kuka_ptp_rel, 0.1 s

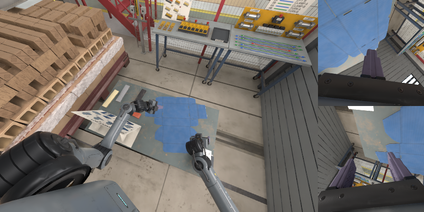R joints 33 23 -74 95 10 -78 29, 519 -64 201, 62 -13 -77, -40 79 -46, 72. L joints -4 6 21 94 -49 -39 -50, 521 299 183, 68 -28 -68, 73 27 62, 0. Torso joints 693. Base. Head 41 62. Camera 208 42 958, 35 31 -88, 66 -75 0

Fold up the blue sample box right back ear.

R: PTP_REL {A1 5.57, A2 1.01, A3 -9.73, A4 1.05, A5 5.52, A6 1.08, A7 -0.20}
L: PTP_REL {A1 -0.95, A2 1.96, A3 -3.13, A4 0.27, A5 2.34, A6 2.09, A7 -8.13}
